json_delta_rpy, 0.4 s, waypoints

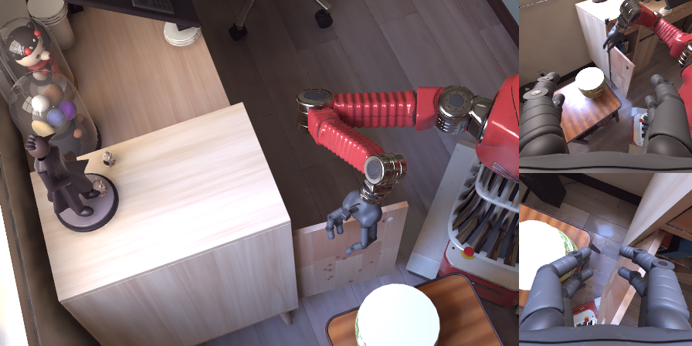R 546 -366 797, 49 -19 -85, -35 -94 0, 40, tips 18 -28 147, 18 28 146, -18 28 146, -18 -28 146. L 442 94 1031, 24 -85 -48, -97 -21 -12, 126, tips 18 74 147, 18 -74 147, -18 -74 147, -18 74 147. Camera 1232 -125 2511, -39 -26 -88, -43 90 -7

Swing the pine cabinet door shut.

{"right": {"position": {"x": 22.7, "y": 22.0, "z": -60.0}, "rotation": {"roll": 2.3, "pitch": 5.8, "yaw": -3.8}, "grip": 0.32, "thumb": {"thumb_x": 0.0, "thumb_y": 0.8, "thumb_z": -0.4}, "index": {"index_x": 0.0, "index_y": 0.3, "index_z": 0.1}, "middle": {"middle_x": 0.0, "middle_y": -0.1, "middle_z": 0.0}, "ring": {"ring_x": 0.0, "ring_y": 1.1, "ring_z": -0.2}}, "left": {"position": {"x": -0.4, "y": 0.1, "z": 0.2}, "rotation": {"roll": 0.1, "pitch": 0.0, "yaw": -0.2}}}
